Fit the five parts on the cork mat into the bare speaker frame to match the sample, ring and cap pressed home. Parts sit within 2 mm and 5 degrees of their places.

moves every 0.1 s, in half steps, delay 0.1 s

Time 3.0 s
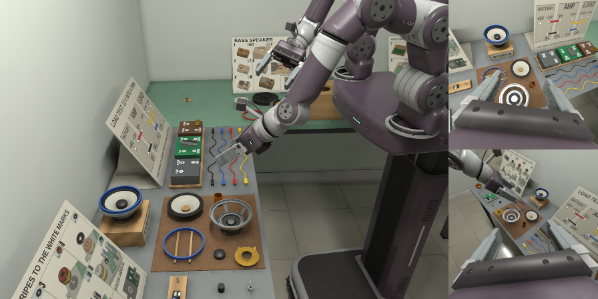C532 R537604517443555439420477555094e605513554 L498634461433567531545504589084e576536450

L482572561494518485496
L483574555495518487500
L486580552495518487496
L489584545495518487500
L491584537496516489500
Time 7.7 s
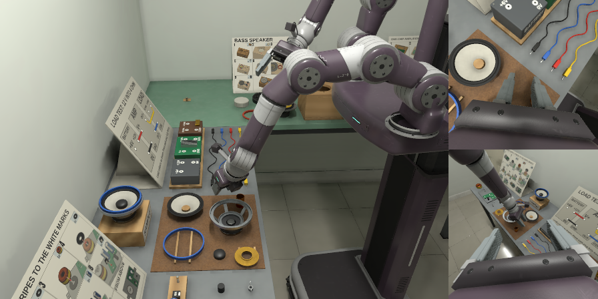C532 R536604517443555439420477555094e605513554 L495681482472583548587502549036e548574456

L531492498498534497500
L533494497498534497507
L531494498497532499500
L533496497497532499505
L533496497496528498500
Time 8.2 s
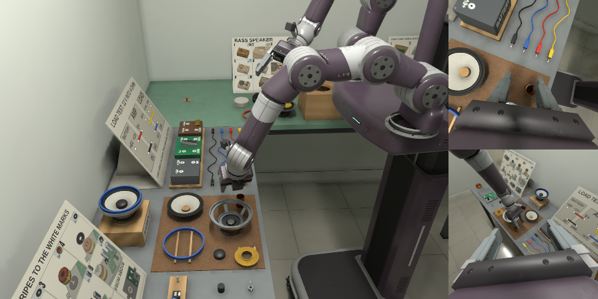C532 R536604517443555439420477555094e605513554 L503679482489585551598501519050e547572455

L530498497498522497500
L522502499499514498500
L512504500
L504504500
hold
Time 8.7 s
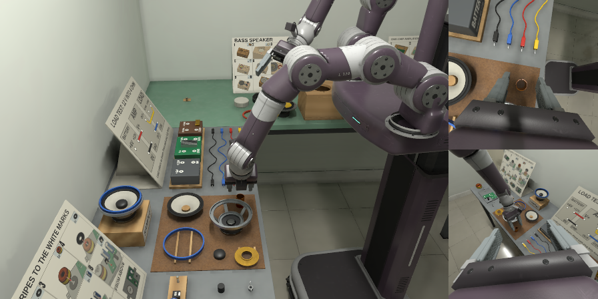C532 R536604517443555439420477555094e605513554 L509680481499586550600500502055e547572455

hold
hold
L502520499
L502540499500500500485
L500536500
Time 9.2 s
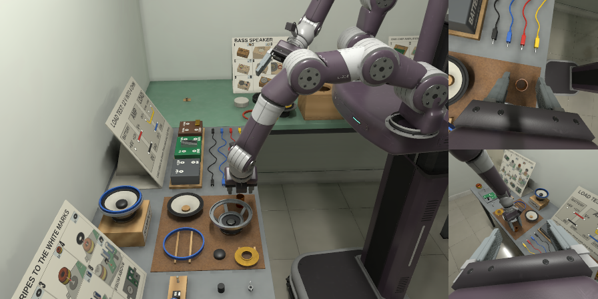C532 R537604517443555439420477555094e605513554 L509683481499586550600500502055e547574454

L500522500
L503510501
hold
L502500499
hold
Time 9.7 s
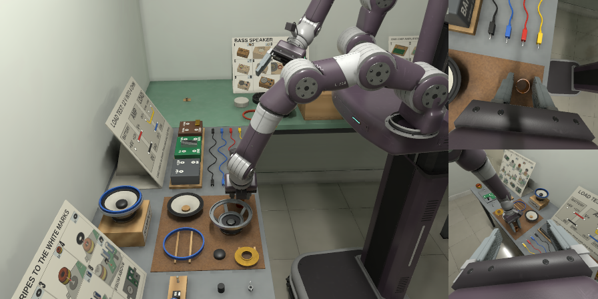C532 R536604517443555439420477555094e605513554 L509688481499586550600500502040e546580454

L502498499498500501484
hold
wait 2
L501498502500500500496
hold
hold
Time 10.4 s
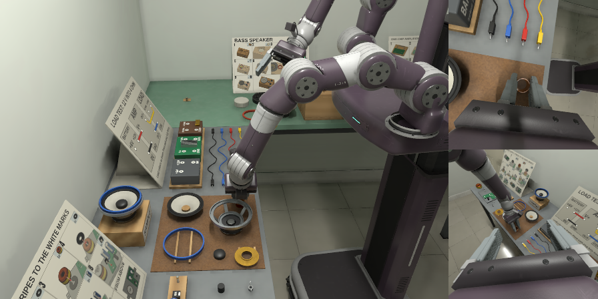C532 R536604517443555439420477555094e605513554 L509688481499587550600500502027e546579455

hold
L502480499500488500500
L501462497500474500500
L498450497500468500500
L496446493500466500500
L496446489500464500500
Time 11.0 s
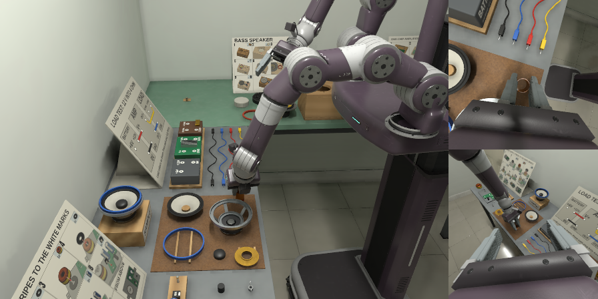C532 R536604517443555439420477555094e605513554 L509681481491587549598500518026e548571455

L493448483500464500500
L490454474502464499500
L488460466502464499500
L487470457500464500500
L485480449497464499500
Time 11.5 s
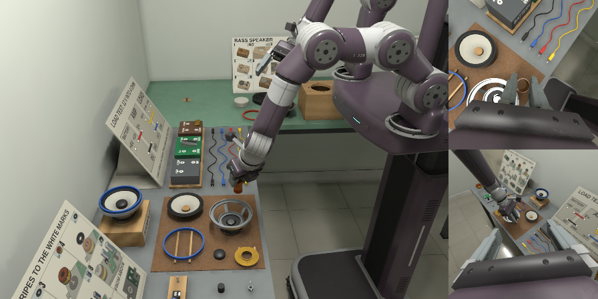C532 R536604517443555439420477555094e605513554 L506668474474586543586500551026e554558453

L484492447499464498500
L482502448500464500500
L484516452498464501500
L487528457498464501500
L492540470498470501500
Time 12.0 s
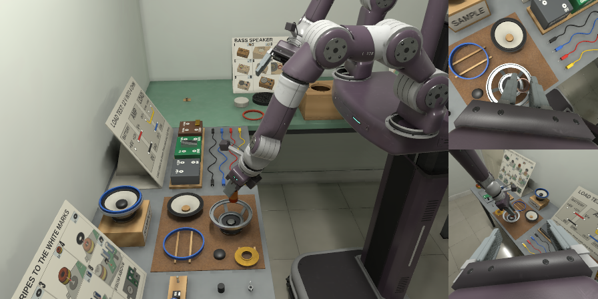C532 R536604517443555439420477555094e605513554 L501667460461587532563499578026e556557447

L496548481498476501500
L499540494
L502528499498496501500
L501514502
L501506502
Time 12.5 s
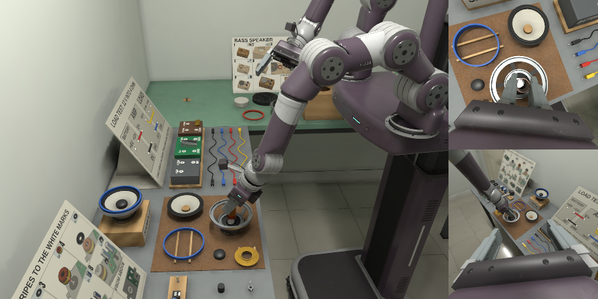C532 R536604517443555439420477555094e605513554 L500678455456587524548500588026e555566447

L503504501
L503504501
hold
hold
hold
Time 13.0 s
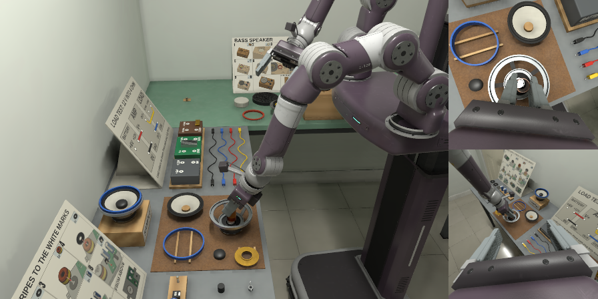C532 R536604517443555439420477555094e605513554 L500680455456587524548500588026e555568447

L502500499
L500504496
L500504496
L500504496
L501504497
L502504499
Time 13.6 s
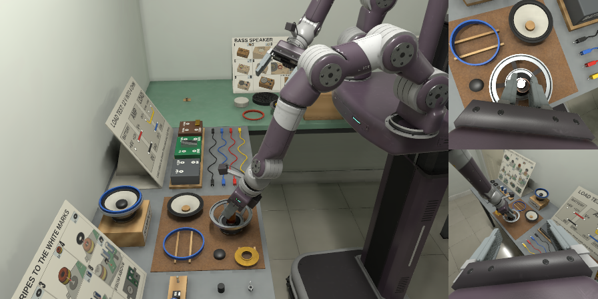C532 R536604517443555439420477555094e605513554 L499681454456587524548500588026e555569446

L502506499
L500506500
L500506500
L503506501
L503508501
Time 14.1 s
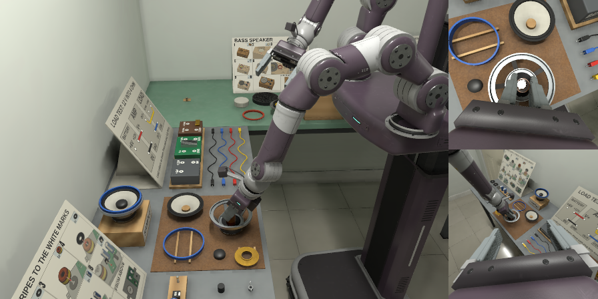C532 R536604517443555439420477555094e605513554 L499684454456587524548500588026e554571446

L503508501
L503508501
L500508500
L500504500
L503500501
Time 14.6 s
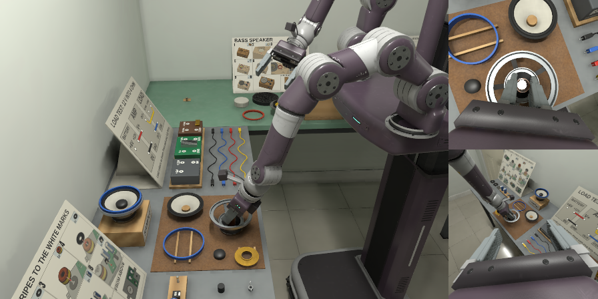C532 R536604517443555439420477555094e605513554 L499686454456587524548500588027e554574446

L503498501
hold
hold
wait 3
L501498502500500500515
L501498502500500500510
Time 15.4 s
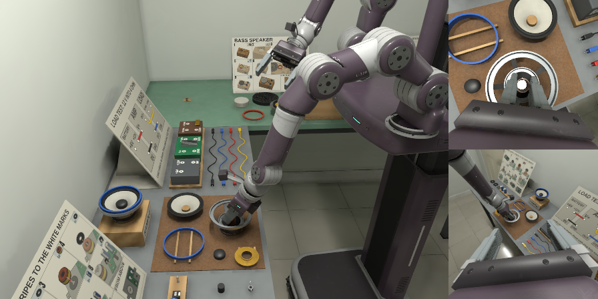C532 R536604517443555439420477555094e605513554 L499686454456587524548500588026e554574446

L502498499
hold
L503486501
L503462501
L507446487501494502500
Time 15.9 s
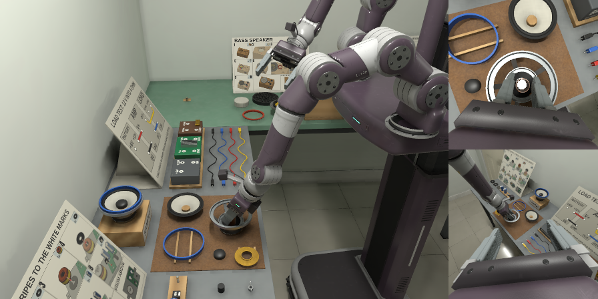C532 R536604517443555439420477555094e605513554 L499684454456587524548500588036e555570446

L514442464502488503500
L523454439503484505503
L529474417503482505500
L533500408501480506511
L532524411501480506500
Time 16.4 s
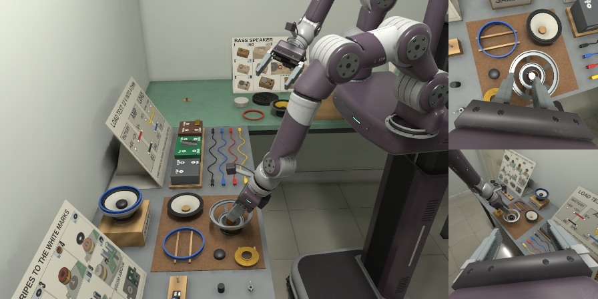C532 R537604517443555439420477555094e605513554 L505673439450584519536500593050e563563436

L528542427501482506509
L519554452500486504500
L511548475499492503500
L507530492
L503514501500498500500
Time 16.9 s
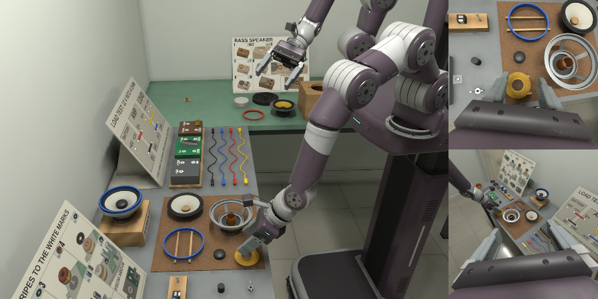C532 R536604517443555439420477555094e605513554 L510684425444582514524500597060e566573429

L501506502
hold
hold
hold
L498512497498498501500
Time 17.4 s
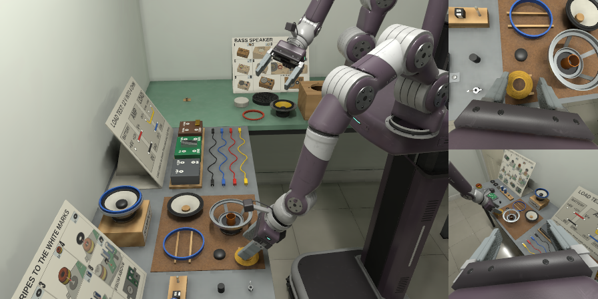C532 R536604517443555439420477555094e605513554 L510687424444582514524500597060e566575429

L495526491498496501483
L498524492
L501514497
L503506501
L501504502
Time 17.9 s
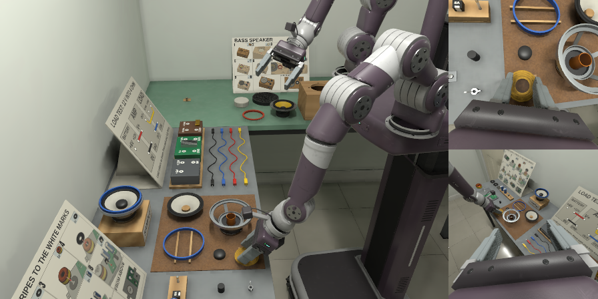C532 R537604517443555439420477555094e605513554 L509691423444582512522500598042e565580428

hold
hold
L501504502500500500487
hold
hold
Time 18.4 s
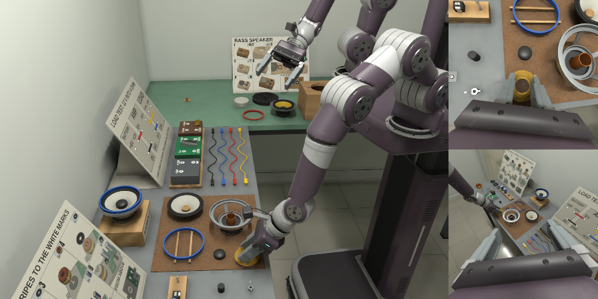C532 R537604517443555439420477555094e605513554 L509691423443581512522501598032e565581428

hold
hold
L501504502499500498496
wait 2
L502478503500504500500
L500450509500510500500
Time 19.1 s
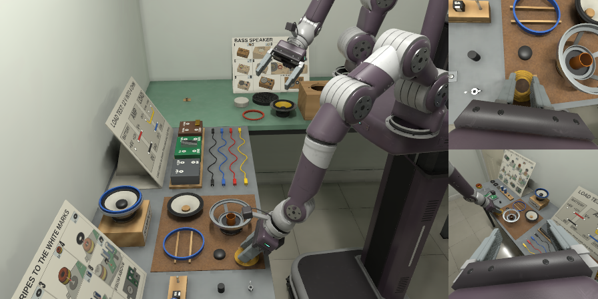C532 R537604517443555439420477555094e605513554 L510691423444582512522500597032e565579428

L494426522500514500500
L489416541500518500500
L482430565502518499500
L476454587502518499500
L470478597502520499500
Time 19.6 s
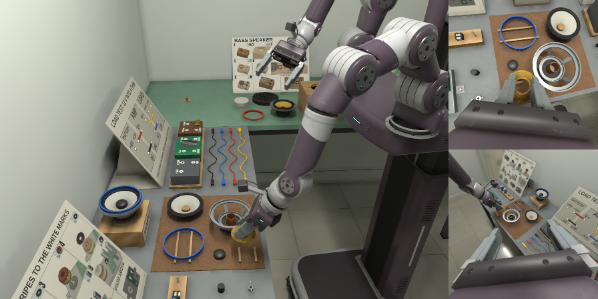C532 R537604517443555439420477555094e605513554 L507674431446582519534501594032e565565433

L469498596500518500500
L480520574501512502500
L488532548501508502500
L495528524
L501520506
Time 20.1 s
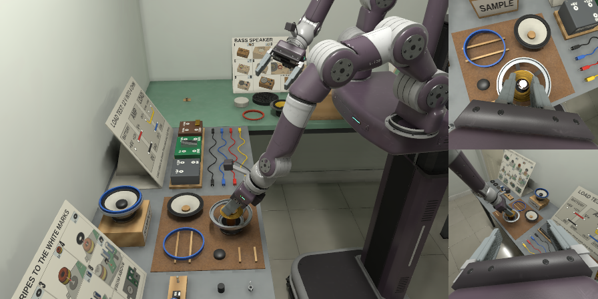C532 R536604517443555439420477555094e605513554 L499676453449582526546501589032e559567445

L503512501
L502506499
L503504501
L501504502
hold
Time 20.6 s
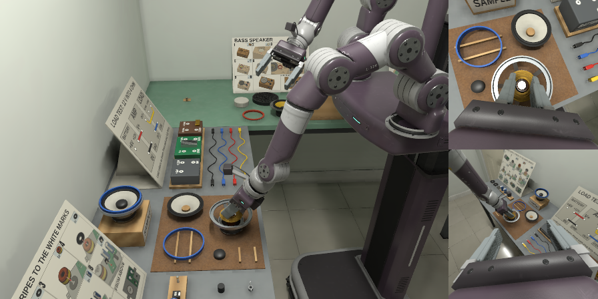C532 R536604517443555439420477555094e605513554 L499680454449582526547501588032e559571445

hold
L502498499
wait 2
L501498502
L502500503
L501504502
